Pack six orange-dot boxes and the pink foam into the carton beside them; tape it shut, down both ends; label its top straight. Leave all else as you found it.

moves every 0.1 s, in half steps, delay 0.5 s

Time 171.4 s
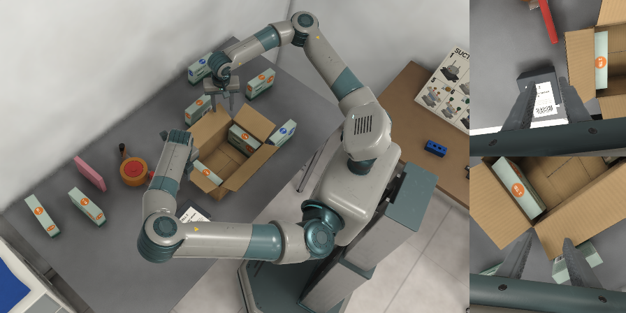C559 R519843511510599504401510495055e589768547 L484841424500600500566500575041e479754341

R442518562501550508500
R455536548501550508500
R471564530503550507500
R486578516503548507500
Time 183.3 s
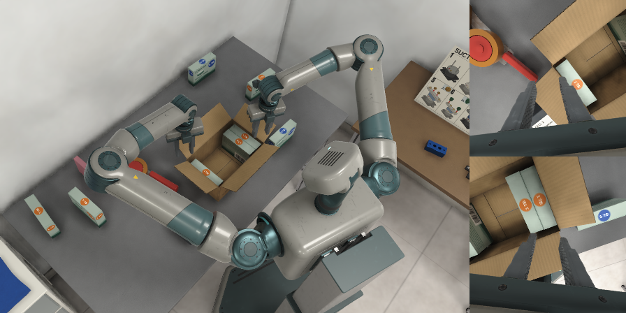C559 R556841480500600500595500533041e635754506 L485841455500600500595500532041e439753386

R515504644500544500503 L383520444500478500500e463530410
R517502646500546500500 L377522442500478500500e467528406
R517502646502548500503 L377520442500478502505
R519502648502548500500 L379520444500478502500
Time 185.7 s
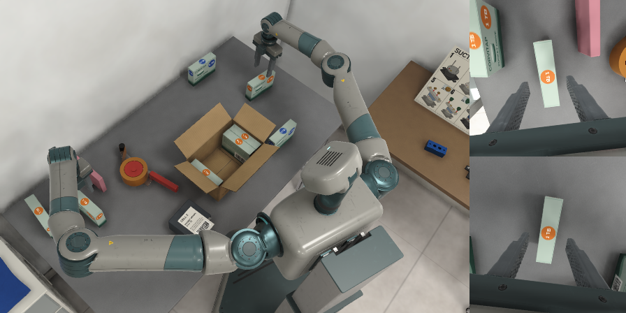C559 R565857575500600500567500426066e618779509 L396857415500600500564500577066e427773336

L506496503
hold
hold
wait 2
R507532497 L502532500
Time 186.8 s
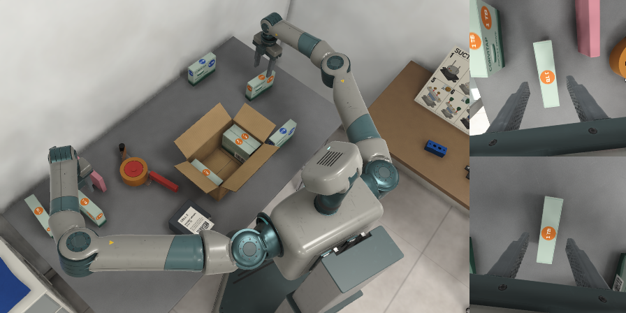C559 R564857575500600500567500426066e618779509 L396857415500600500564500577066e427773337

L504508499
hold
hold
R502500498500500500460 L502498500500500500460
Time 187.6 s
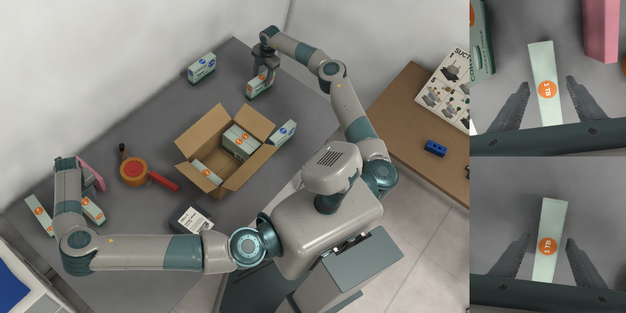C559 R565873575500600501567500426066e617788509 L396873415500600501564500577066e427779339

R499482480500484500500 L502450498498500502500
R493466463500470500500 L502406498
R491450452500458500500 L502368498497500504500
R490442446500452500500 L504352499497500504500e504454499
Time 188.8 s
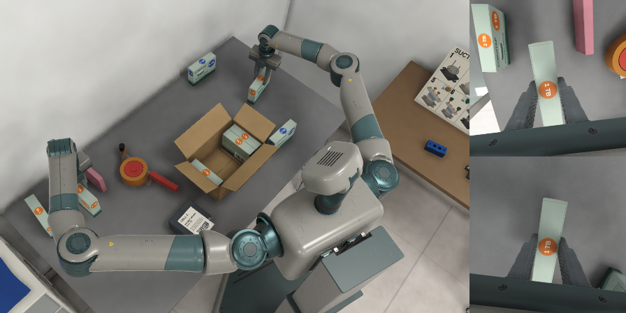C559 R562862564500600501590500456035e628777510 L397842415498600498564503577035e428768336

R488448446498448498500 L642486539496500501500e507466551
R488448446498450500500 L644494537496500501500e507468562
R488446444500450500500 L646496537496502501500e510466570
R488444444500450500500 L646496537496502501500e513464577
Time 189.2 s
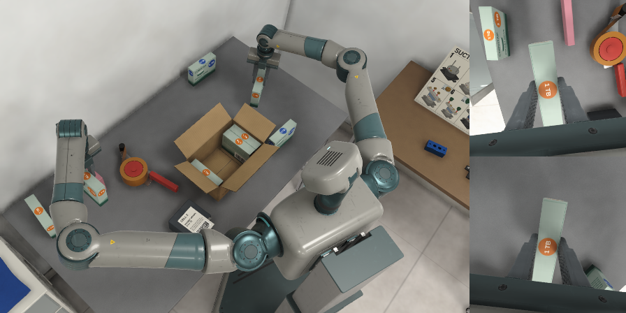C559 R560854555501600501598499482035e631771510 L411826419495600495564507576035e429762339

R488446444500450500500 L646496539496502501500e518462587
R488446446498450498500 L646498539496500501500e522462596
R488448446498450498500 L646498539496500501500e527462603
R486446445498448498500 L646500539e535460608
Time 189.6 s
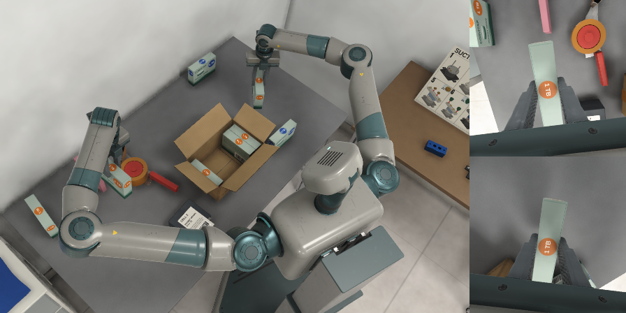C559 R558847548502600501600498507035e633767509 L429823425493600493564510576035e430758344

R488446446500450500500 L646498537498500502500e542460611
R488446444500450500500 L646498537498500502500e550460616
R488446444500450500500 L646498537496500501500e557462622
R488448446498452500500 L638498536496502501500
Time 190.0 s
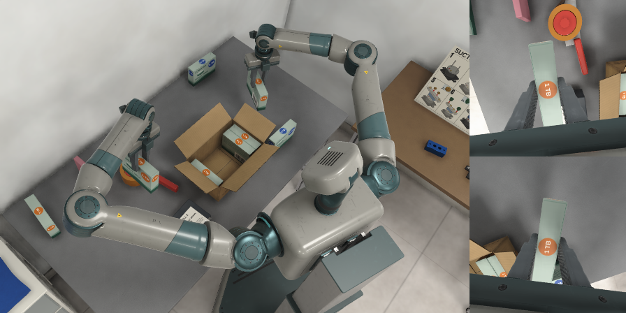C559 R555838538502600502593498538035e634761508 L455823432491599490564513575035e433750360

R492462460498466500500 L601500527
R495476477500480500500 L559498515
hold
hold
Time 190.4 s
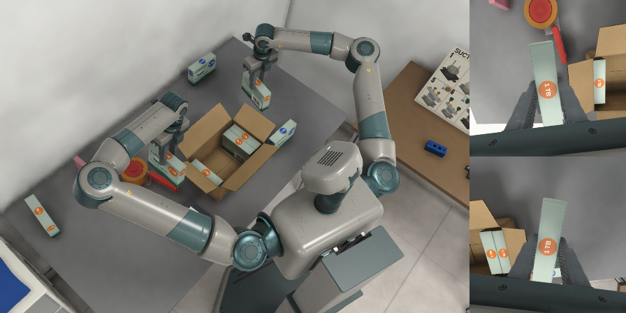C559 R553830531502600502580497559035e634758507 L474823438489599489564515575035e438745373

hold
R502498498
hold
hold
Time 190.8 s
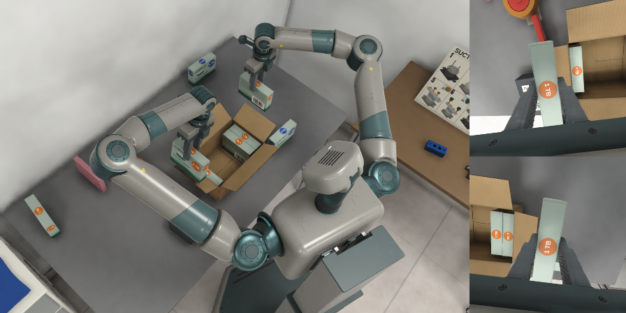C559 R551824524501600502566497575035e634754506 L492823443488598487565518574035e446740388

R502498500
hold
R502498498
hold
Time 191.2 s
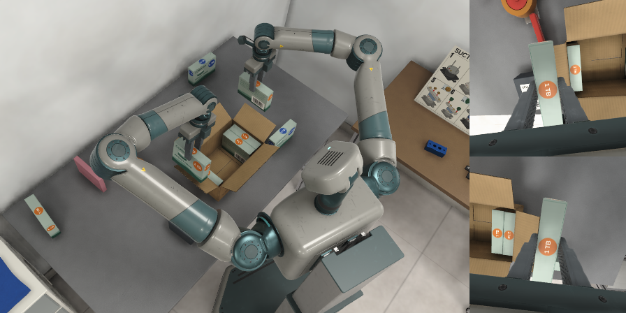C559 R551824524502600503565497576035e634754506 L493823443489599487565517574035e446740388

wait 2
L539498526
L577498554500498502500
L610502577e582488617
L619512582e589494622
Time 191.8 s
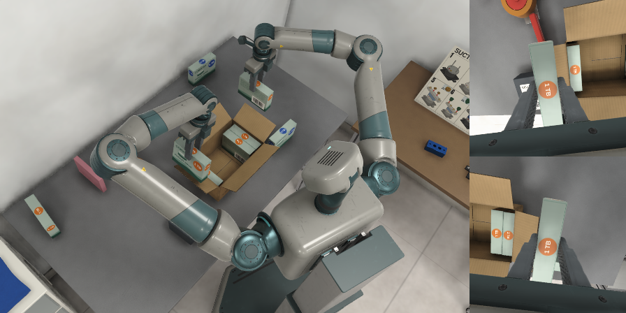C559 R551824524502600503565497576035e634754506 L493823443489599487565517574035e446740388

L603546570e575516608
L576582549e555542593
L543616526e528564571
L517634509e508578554
L502638498e496584540
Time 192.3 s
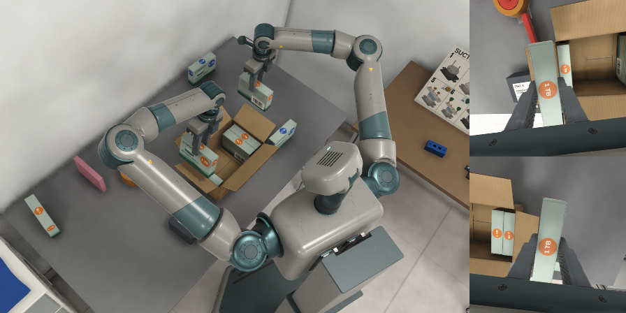C559 R551824524502600503565497576035e634755506 L504824452488598486564518575035e456738403

L495638491e493586533
L496626489e496580530
L496614489e496576526
L495592491e497562520
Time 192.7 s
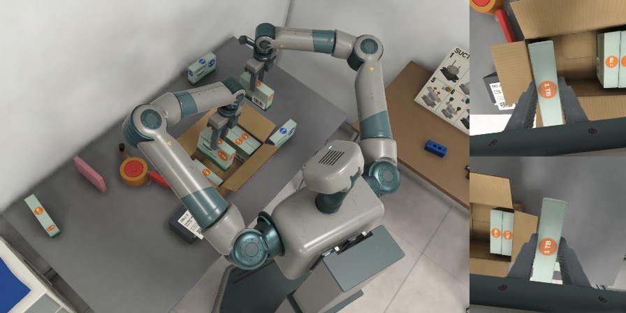C559 R552824524501600502565497576035e634755506 L515834460488598486564518575035e463743414

L497570492e498550514
L497542493e499532508
L499520496500500500510
L501506496500500500506
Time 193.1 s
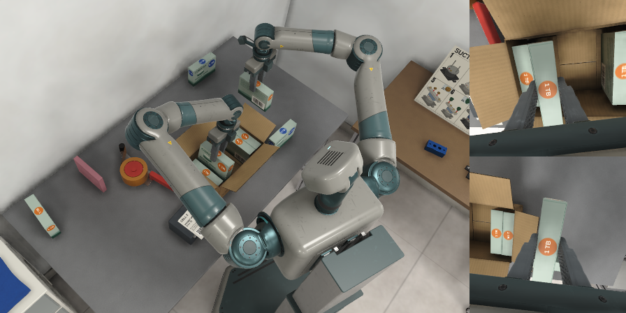C559 R551824524502600502565497576035e634754506 L515859460488598487564518575035e462758421

hold
hold
L500492498
L504458503
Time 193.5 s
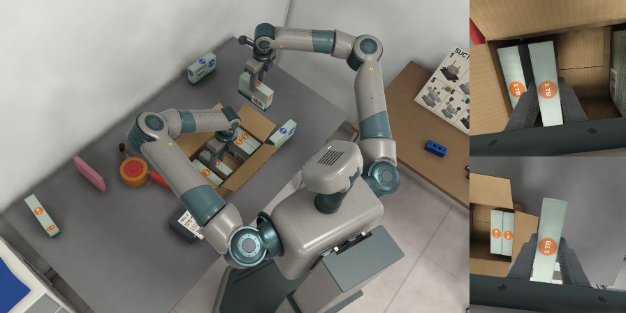C559 R551824524502600502565497576035e634755506 L515870459488598487564518575035e462764423

L507418507
L507380507502502498500
L498366502502502498503e495422465
L466380487502502498500
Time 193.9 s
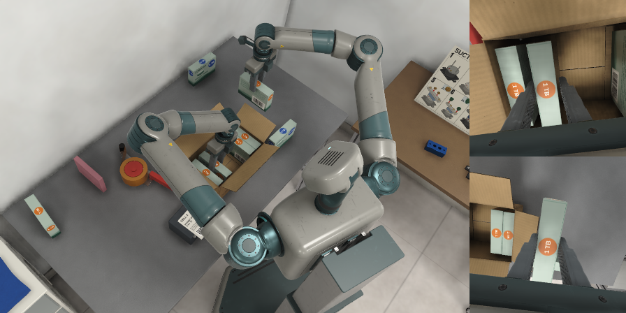C559 R551824524501600503565497576035e634755506 L515871459488598487564518575041e462764423

L427408473502504498500
L393444460503504496500
L371472453503504496503
L362490450e414512384
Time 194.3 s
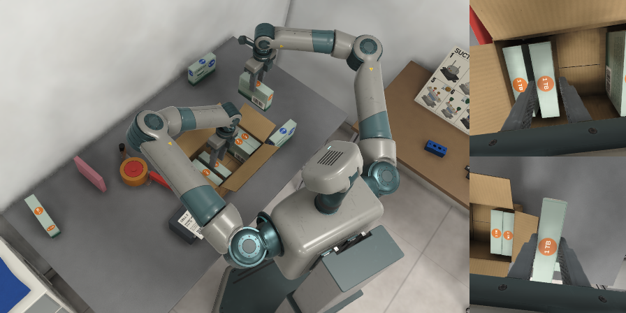C559 R551824524502600502565497576035e634755506 L515861460488598487564517575041e462759421

L358496447502502498500e424514384
L360498447502502498500
L360498447502502498504
L360498449502502498500
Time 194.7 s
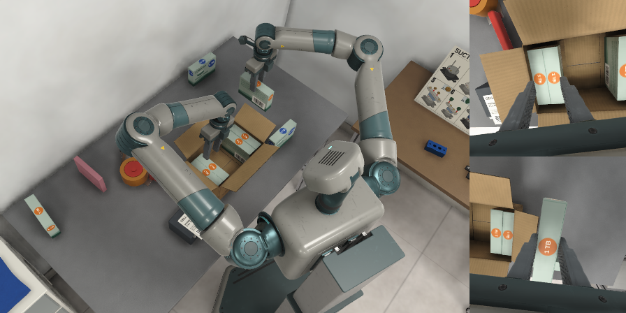C559 R552824524501600502565497576035e634755506 L504844456490599489566515574047e451750405

L358500449502502498500
L358500449502504498500e461528393
L360498449
L362498450502504500500
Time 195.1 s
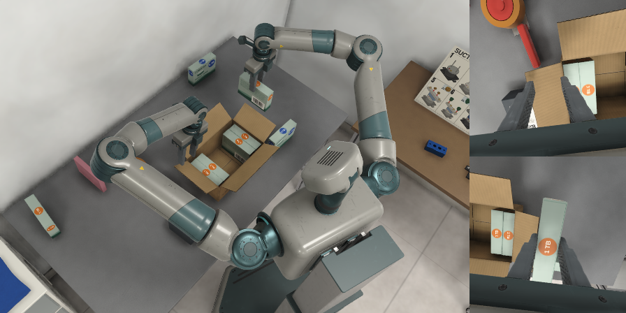C559 R551824524502600502565497576035e634755506 L482843448492599491567512573051e439752385

L362498450502502500504
L360498449502502498500e484530419
L360498449502502498500e488526428
L360498449502504498500e491524436
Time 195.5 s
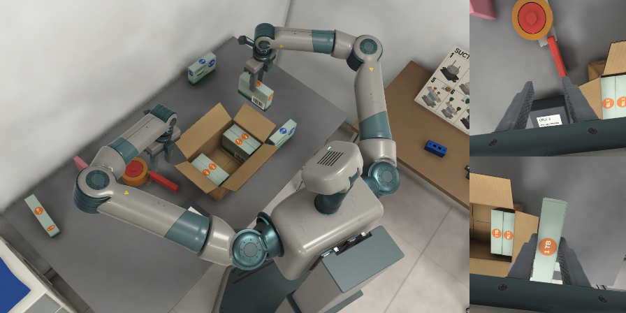C559 R551824524502600503565497576035e634755506 L462844441493599492568510572051e433757370

L360498449502504500503e494524447
L362498450502502500500e496520457
L360498449502502500500
L362496450502502500500
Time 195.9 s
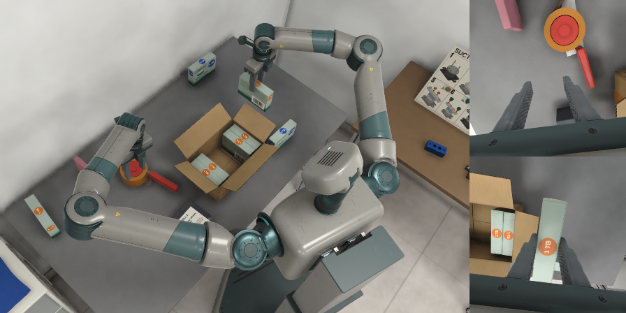C559 R551824524502600503565497576035e634755506 L436844432495600494570508571055e429762351

L362496450502504500503
L362496450502504500500e498512500
L360496449504502501500e496512514
L362496451504502501500e498506526
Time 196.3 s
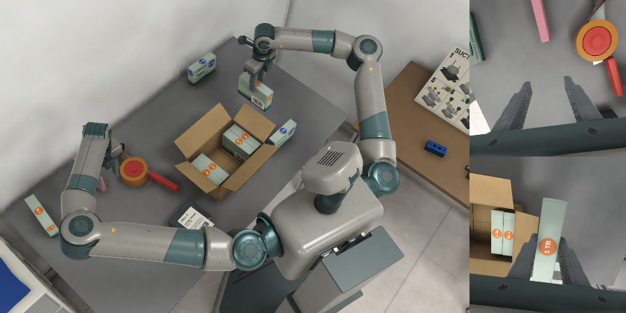C559 R551824524502600503565497576035e634755506 L416844425496600495571506570058e428765344

L362498451504502501504
L365502454502504500500
L371512455502504500500
L402548467502504500500
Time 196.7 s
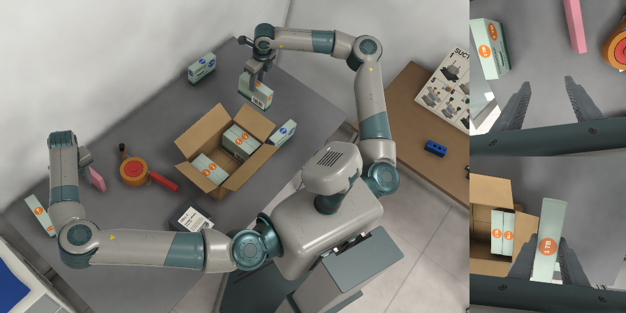C559 R551824524502600503565497576035e634755506 L391844416498600497573504569061e428769340

L438584479502502500500
L471582490
L490554497
hold
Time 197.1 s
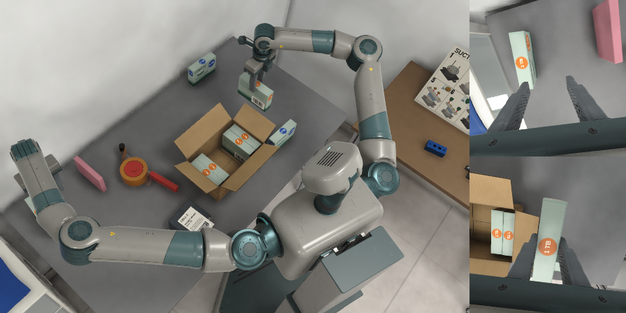C559 R551824524502600503565497576035e634755506 L369844408499600499574501568065e427771347

hold
hold
hold
R482498457e476490497 L504532503502502500500e501514518
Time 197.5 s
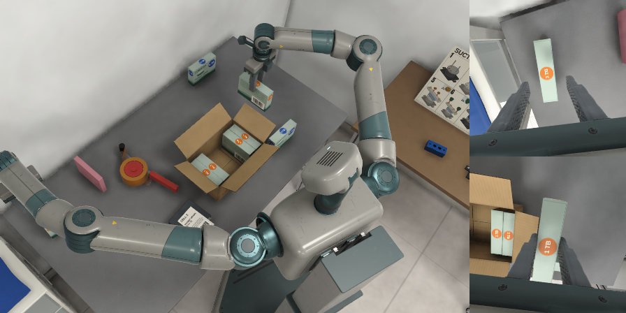C559 R551824524502600503565497576035e634755506 L358854404501600500575500567065e427777354

R462496414e461482492 L505564505
R445496377500500498500e443474488 L504588503
R439496364 L502586498
R437496361 L502560498
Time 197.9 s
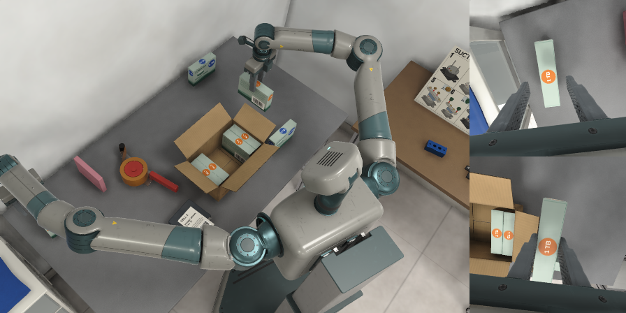C559 R551824524502600503565497576035e634755506 L358857404500600500575500567065e427779354

R439498362 L506530501500500500460
R441502362 L506506501500500502460
R445512367 L506498499500500502460
R454546388 L504496499500500500490
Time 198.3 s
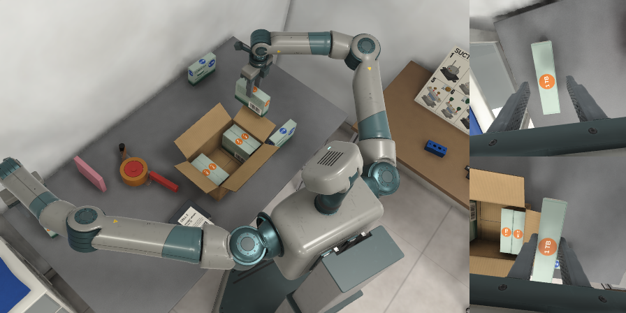C559 R545824511502600503565496576035e628751505 L358867405500600500575500566065e427784356

R466584416 L504496499500500500490
R481618451e447558504 L504496499500500500490
R493634477 L510494501
R501632492 L538478505502500500500
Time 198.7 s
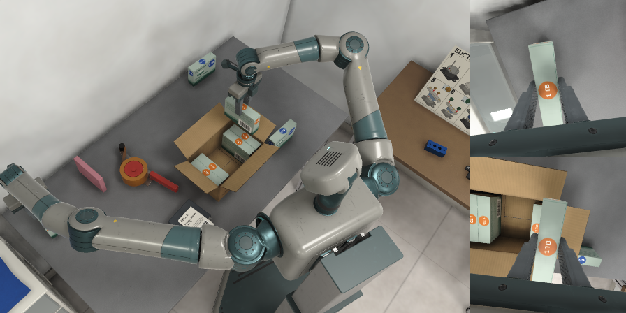C559 R535824490503600503565496576035e616748502 L358873405500600500575500566035e427785357

R505624497 L573462515502498498500
R506614499 L604442519505496497500
R508608499 L624432522505494495500e501454421
R506596501 L634426526507494493500
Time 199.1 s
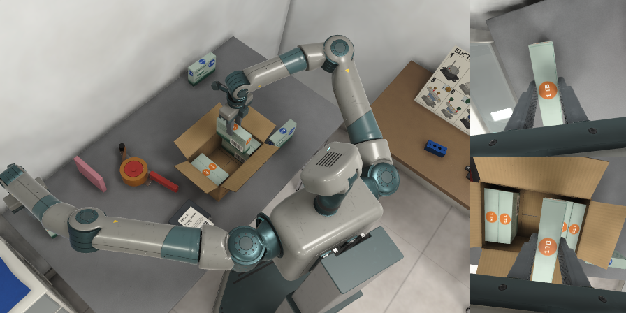C559 R529835477503600503565496576035e608752501 L358873405500600500575500566035e427786357

R506580501 L637426528505494493500
R504554501 L639428530505496493500
R504528499500500500510 L639428528505496493500
R502510498500500500506 L639426528505494493500e507478467
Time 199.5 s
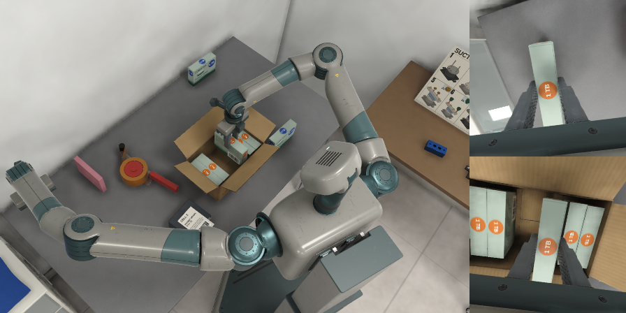C559 R529856476503600502565496576035e604764503 L366869407500600501575500567035e426781348

L637424528505494493500
L637426528505494493500
R502498500 L637426530505496493500
R502474500e500480498 L637428530505496493500
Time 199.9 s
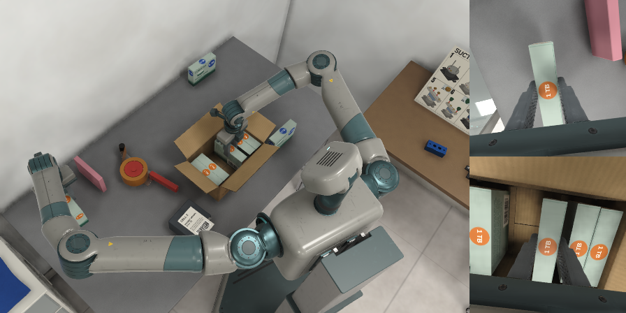C559 R530870477503600502565496576035e602773504 L387858412502600504572496569035e427776336

R500434498 L637428528505494493500
R500394498 L639426528505494493500
R503368496500500502500 L639426528505494493500e503464523
R518370515 L639426528505496493500
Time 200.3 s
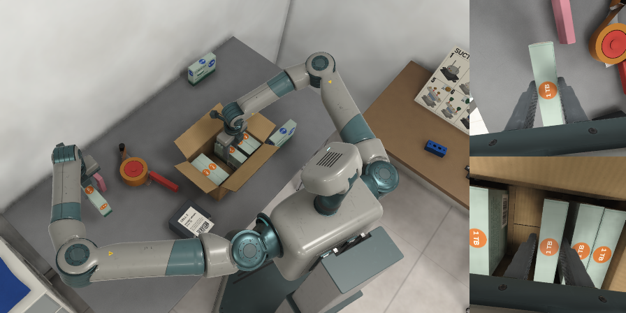C559 R530872476503600502565496576041e602774504 L408847417505600507570492571035e428773330

R539384540 L639426530505496493500
R565416568498500502500 L614440525503496494500
R584448589 L572460517
R594474603e614498521
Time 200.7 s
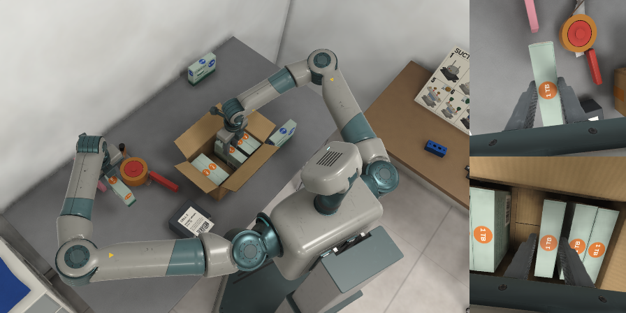C559 R529864476503600502565497576041e603769504 L429837422507599510567487573035e429770329

R598486607498500500500e613506516
R598490607e609510512
R600490608498502502500e608514508
R601490610
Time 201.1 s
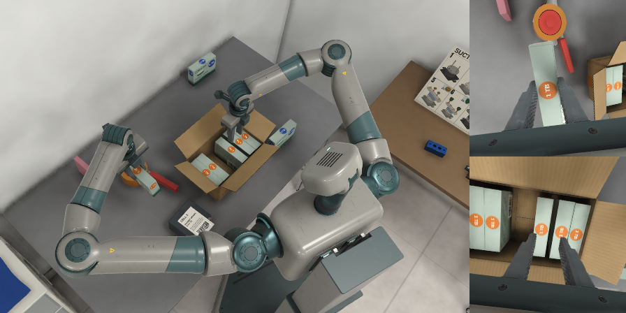C559 R535844483501600502565498576041e617758505 L452825427510599513565483574035e429763335

R601490610
R582494589
R553496554
L502498498
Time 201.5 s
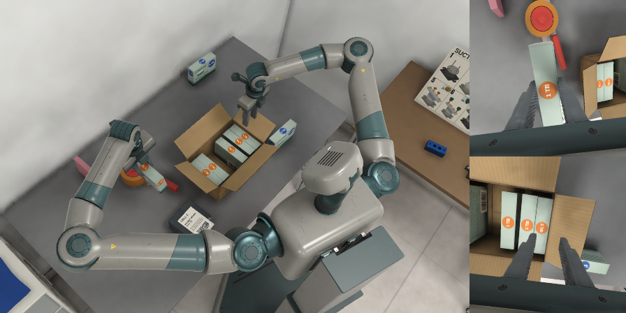C559 R550842500501600501565499576041e635759508 L454824427511599513565483574035e429763335

hold
hold
hold
hold
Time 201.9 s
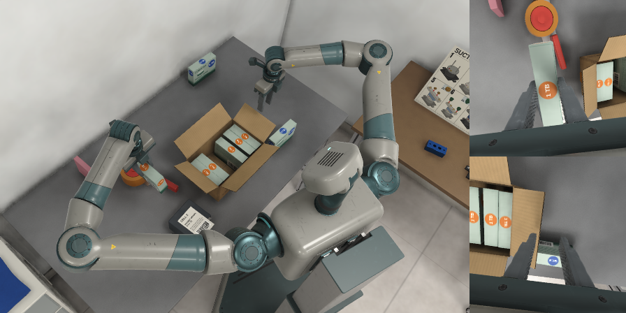C559 R563841515500600500566500575041e647761508 L454824427511599513565483574035e429763335

L510496503
L543496522e502478539
L584496547e504462569
L618496564e510450600
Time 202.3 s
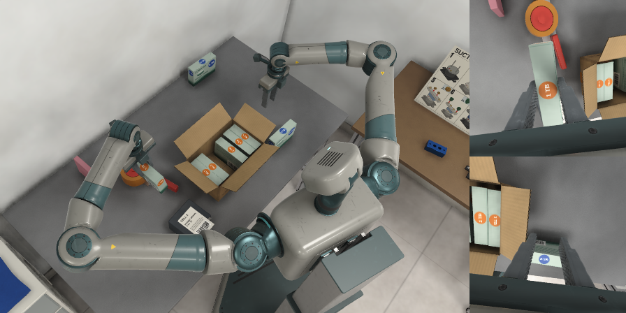C559 R566841519500600500566500575041e650761508 L454824427511599513565483574035e429763335

L633496572e515448617
L637496575e522450626
L637496575e531452634
L637496575e539454637
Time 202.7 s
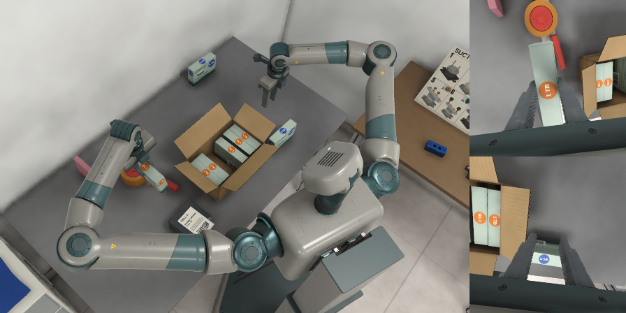C559 R566841518500600500566500575041e650761508 L457824429511598513564483574035e429760339

L635496574502500498500e547456636
L635496574e555460635
L635496574e565464637
L637500575e571470636
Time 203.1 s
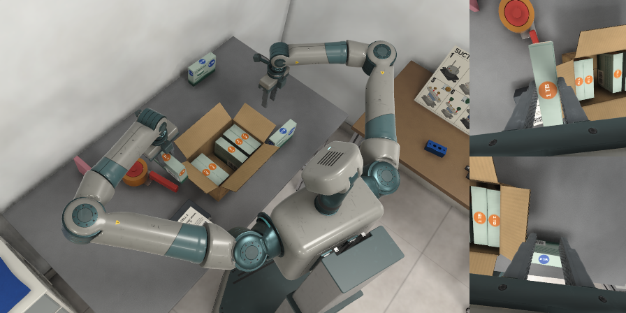C559 R566841519500600500566500575041e650761508 L474824439510599513565484575035e431754353

L631510572e576480632
L610544561e564504618
L584582547e548530602
L551616528e527556581
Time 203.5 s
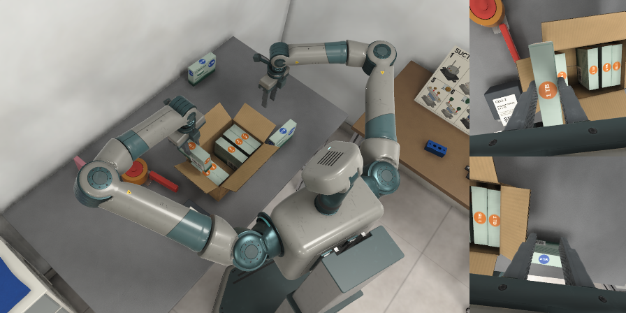C559 R566841519500600500566500575041e650761508 L495824452510599513565483575035e438746375

L524634514e509572562
L508642503e501582549
L502640498e502584545
L502630498e500582538
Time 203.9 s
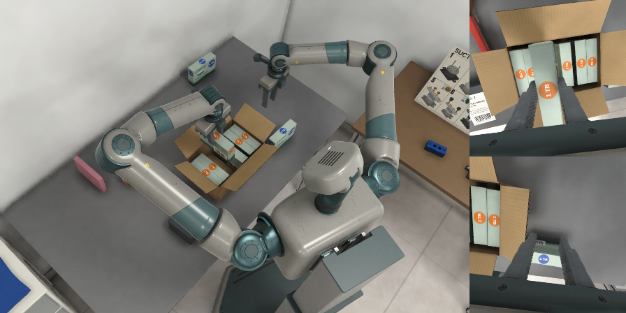C559 R566841519500600500566500575041e650761508 L515826463510599513565483575035e449741396

L502616500e499576532
L502594500e504568529
L502572498e503552521
L502544498e502530512
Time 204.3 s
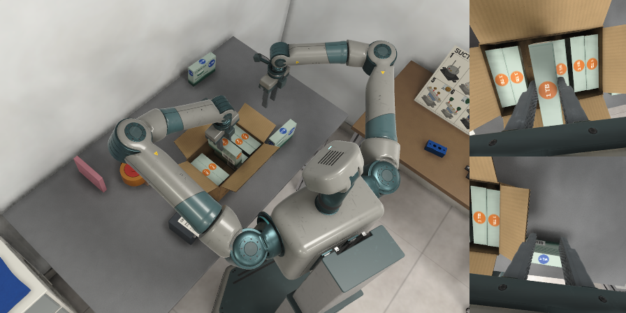C559 R566841519500600500566500575041e650761508 L522848468511598513564483574035e453754409

L500522498500500500510e501516506
L500506498500500500506
hold
hold
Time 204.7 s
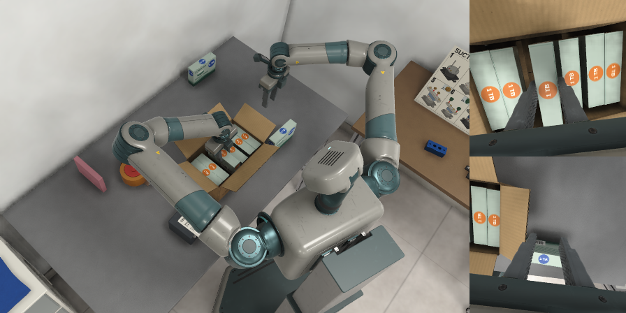C559 R566841519500600500566500575041e650761508 L522867468511598513564483574035e453765414

R500498498
hold
hold
hold
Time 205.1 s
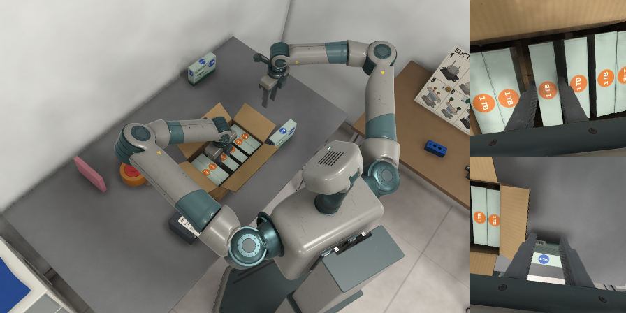C559 R566841519500600500566500575041e650761508 L522871468511599513564483574035e453766415

L499492496
L495460493
L492420489
L492384489
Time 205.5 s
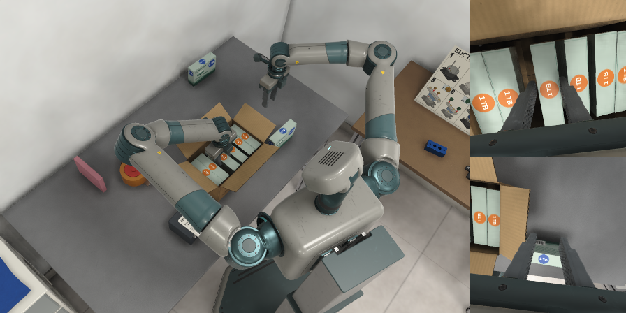C559 R566841519500600500566500575041e650761508 L523871468511598513564483574041e453766415

L488368488498500502500e496420461
L463378489495500503500
L431398488495500503503
L395436485495500503500
L371466483495500503500
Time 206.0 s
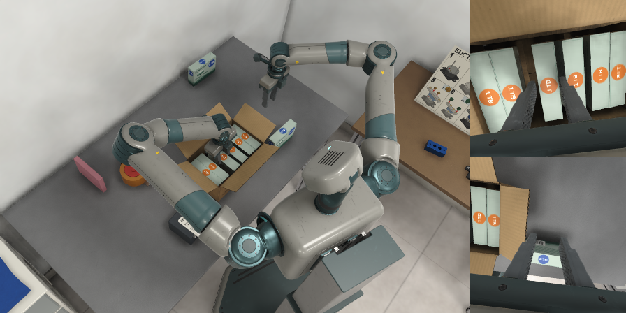C559 R566841519500600500566500575041e650761508 L522864467511598514564483575041e453763413

L359488481495498503500e445516417
L355496481495498503500e451520420
L353498481e457520423
L353498481495500503500e460524427
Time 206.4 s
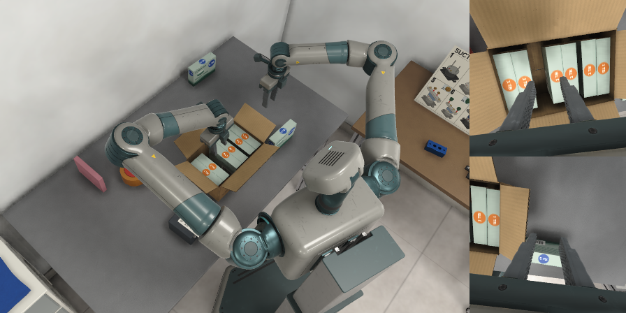C559 R566841519500600500566500575041e650761508 L515846466509599512565485575044e450752405

L353498481495500503500e465522432
L353500481495500505503e470526441
L353500481e476522446
L353500481497498506500e480520455
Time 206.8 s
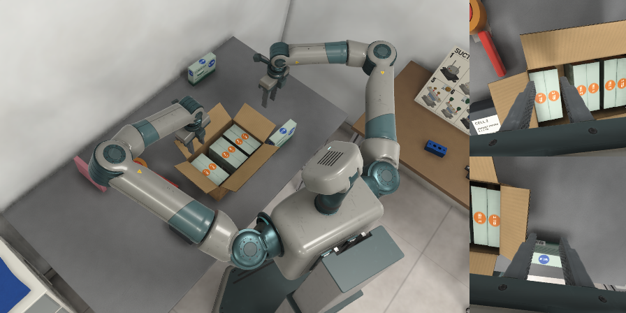C559 R566841519500600500566500575041e650761508 L493843463508599510564487575044e442753391

L355498481497498506500
L355498481
L353498481495500505500
L353498481e492518487
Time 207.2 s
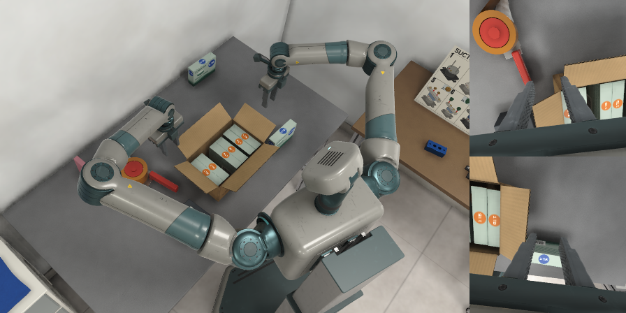C559 R566841519500600500566500575041e650761508 L466843460507599507565490576047e434757376

L353498481495500505500e496514497
L355498481e497514504
L355498481497498506500e498520512
L355498483497498506503e501522522
